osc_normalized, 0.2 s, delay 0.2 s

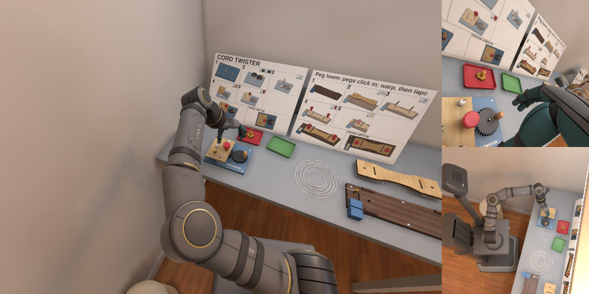R 455 193 148, 0 0 -100, 41 -91 0, 68, tips 12 -1 105, 20 79 106, 5 80 106. Base. Head 7 50. Camera 16 170 617, 64 8 -76, 13 -99 0

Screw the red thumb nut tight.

[-0.023, -0.010, 0.019, 0.000, 0.000, 0.000, -0.73, 0.000, 0.000, 0.000, 0.000, 0.000, 0.000, 0.000, 0.000, 0.000, 0.000, 0.000, 0.000, 0.000, 0.000]
